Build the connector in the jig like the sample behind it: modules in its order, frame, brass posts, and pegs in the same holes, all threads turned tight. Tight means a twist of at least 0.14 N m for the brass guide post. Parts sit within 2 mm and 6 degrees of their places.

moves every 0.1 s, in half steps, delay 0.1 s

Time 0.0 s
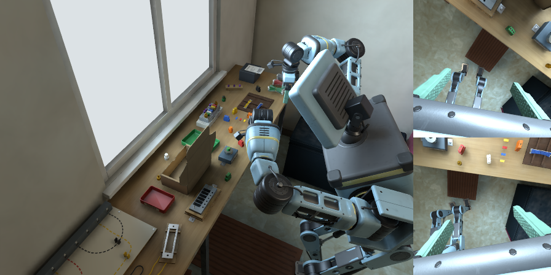C541 R590714564500600499512501599110e661671589 L549732477500600501512499599110e549688400

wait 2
R501502503
R502504505
R502506510497498501500
R503508513496498503500e509514505
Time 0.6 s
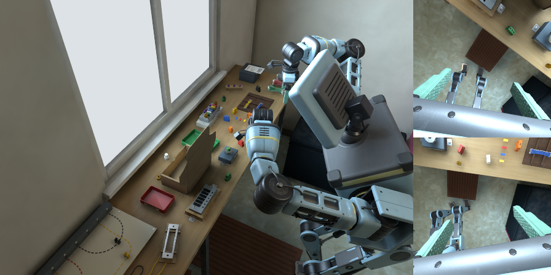C541 R590714564500600499512501599110e662672589 L549732477500600501512499599110e549688400

R502510517496498503500e513514505
R503512520496496503500e513518505
R503516520496496503500
R502520521496496503500
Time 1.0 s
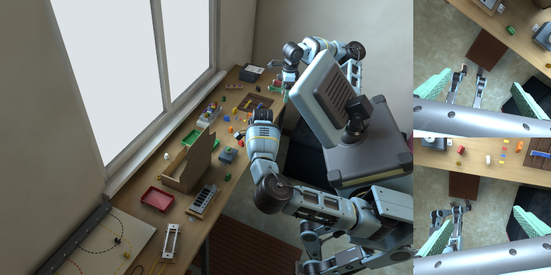C541 R590717568498600496509504599110e664675591 L549732477500600501512499599110e549688400

R502524523496494503500
R502526523495492504500e510538512
R501530521494490504500e509544514
R497534519494488504500e504544513
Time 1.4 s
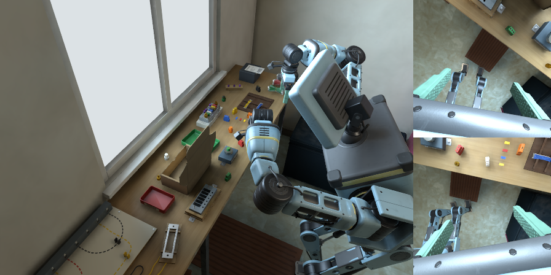C541 R591722573496600492504508600110e667682593 L549732477500600501512499599110e549688400

R495536518496488503500e503542513
R494536515496486503500e498544513
R492538512496482503500e496542512
R487540507496480503500e490538511
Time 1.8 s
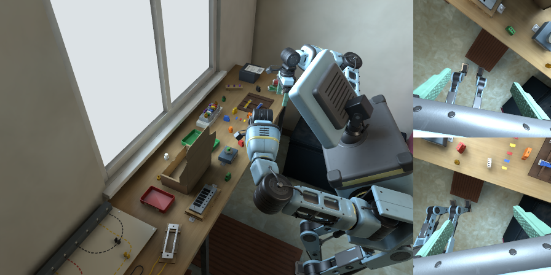C541 R590730576494599487493512599110e667692595 L549732477500600501512499599110e549688400

R484540505496480503500e486538511
R483540502498478504500e481542511
R480538499499476502500e477538510
R479536496501476503500e478532509
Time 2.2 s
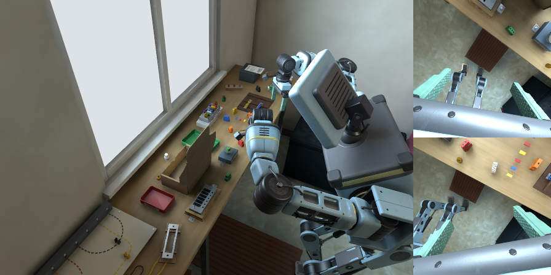C541 R586738577494599484476514596110e665700598 L549732477499600501512499599110e549688400

R478536495502476501500e473528509
R476532494504474502500e473524509
R476528494504474502500e471518508
R476524494506474501500e470512507
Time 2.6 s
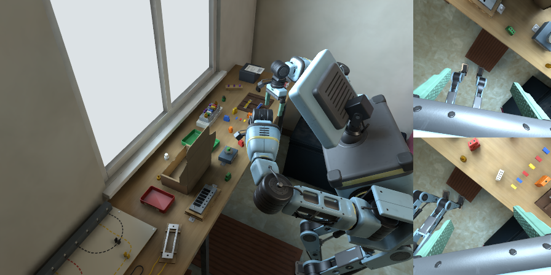C541 R581746576496599485458512590110e659706599 L549732477500600501512499599110e549688400

R478522495506476501500e470510507
R479520496506478501500e475508505
R481516497506478501500e474504502
R481514497509478500500
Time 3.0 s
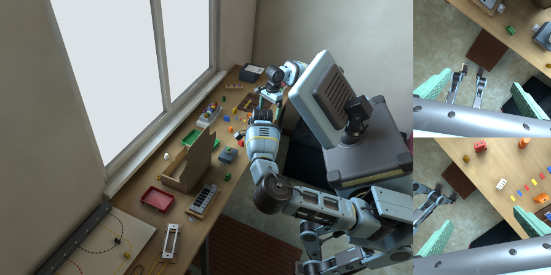C541 R576750575498599489443508582110e652709600 L549732477500600501512500599110e549688400

R483512498509480500500
R487510500507482499500
R487506503507486499500
R490504502507488499500e485494499
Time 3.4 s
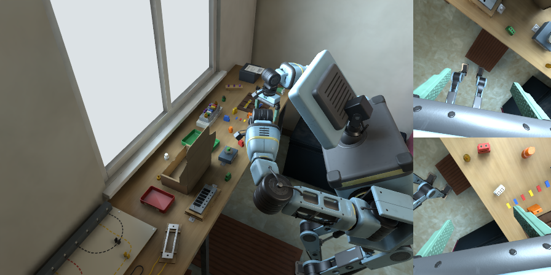C541 R573753575499600495431504572110e647709601 L549732477500600501512500599110e549688400

R490504502507490499500e488492501
R493504501504490500500e491498500
R495504502503494499500
R497500501503496499500
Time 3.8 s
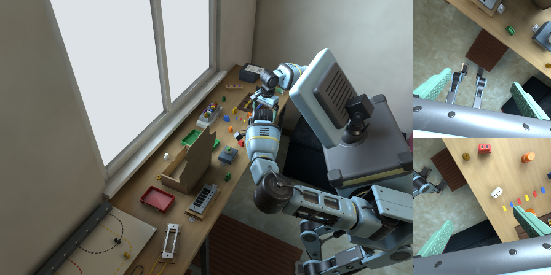C541 R571754575500600499426501567110e644708601 L549732477500600501512500599110e549688400

R499498502502498501500e497498501
R500500500e500498500
Re500500500
hold
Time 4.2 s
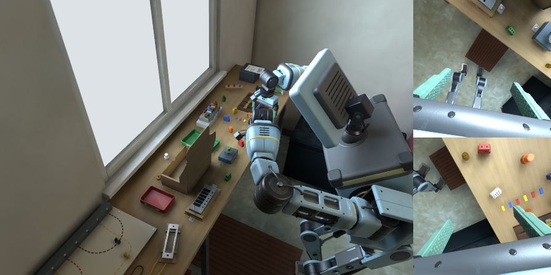C541 R571754575500600500425500566110e644708601 L549732477500600501512499599110e549688400

hold
R493510505500492500488 L497504492500506500494
R486524511500484500467 L495512484500514500481
R478536516500478500500 L492522476500522500500
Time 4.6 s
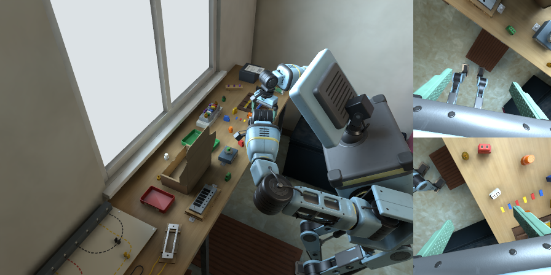C541 R570755576500600500422500563101e643709601 L549733476499600501515500599099e548688400

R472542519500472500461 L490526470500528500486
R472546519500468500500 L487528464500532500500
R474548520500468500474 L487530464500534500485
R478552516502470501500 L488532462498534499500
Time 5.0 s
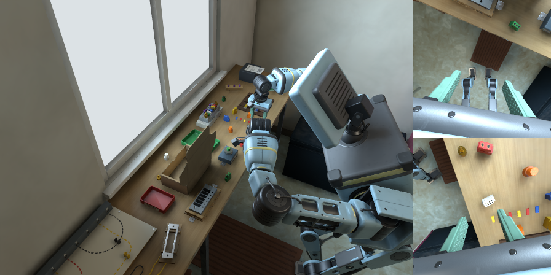C541 R564765580500600499411501545048e640710601 L546739469499600501536500593071e547692393

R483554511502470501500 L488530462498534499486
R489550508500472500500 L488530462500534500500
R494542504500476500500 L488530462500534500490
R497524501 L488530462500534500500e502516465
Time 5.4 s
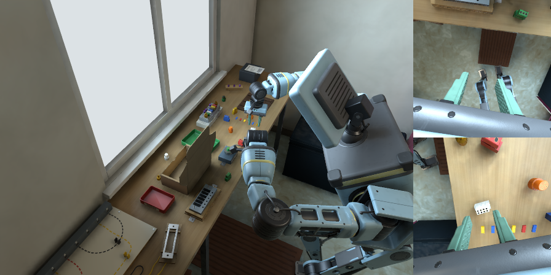C541 R561776582500600500403501525039e636712600 L544745461500600500559500581043e546698385

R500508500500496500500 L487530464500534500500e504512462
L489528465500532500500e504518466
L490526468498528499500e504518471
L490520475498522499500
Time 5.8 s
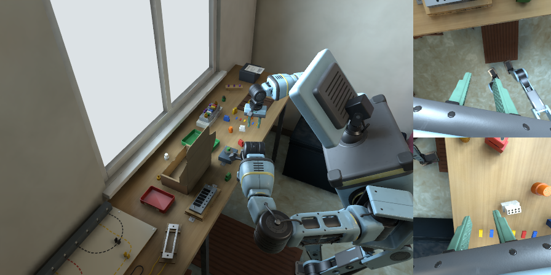C541 R561778582500600500402500521039e636713600 L541752453500600500577500564040e547702377

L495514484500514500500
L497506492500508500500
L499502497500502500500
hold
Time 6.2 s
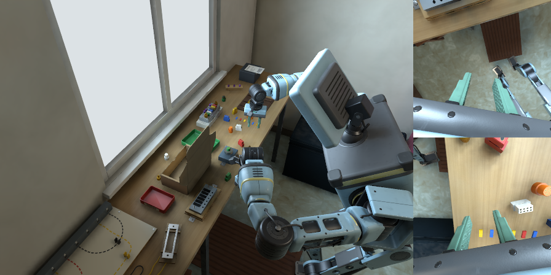C541 R561778582500600500402500521039e636713600 L540754450500600500583500556040e548704374

hold
R497476501
R491456504
R463458510
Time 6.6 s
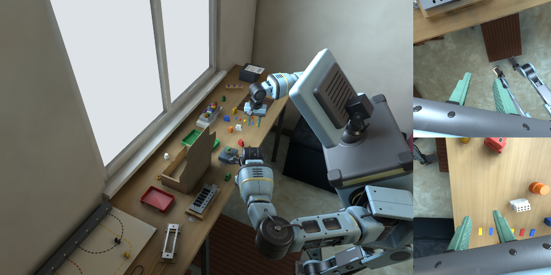C541 R560774583500600500402500521039e636713600 L540754450500600500583500556040e548704374

R436474519
R421496522e430500487 L497500501
R426518522e432504483
R449534516502502501500
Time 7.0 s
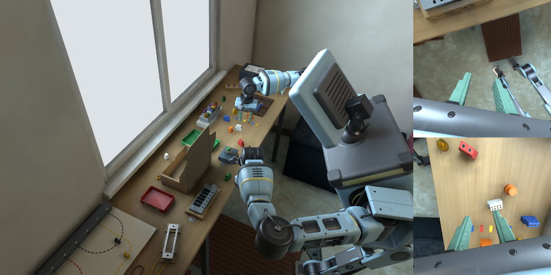C541 R547771587501600499402501521039e625713599 L540754450500600500582500557040e548704374

R476544508
R494532504
hold
hold
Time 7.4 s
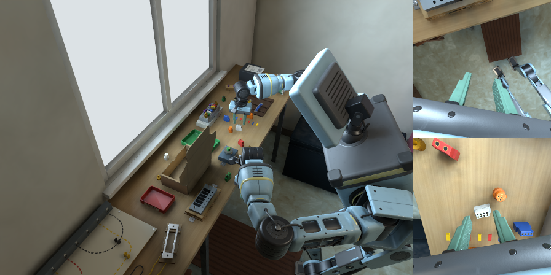C541 R542777588500600500402500522039e618715596 L540754450500600500583500556040e548704374

hold
R500510500
R499520502500500500495
R499522502
R500516500
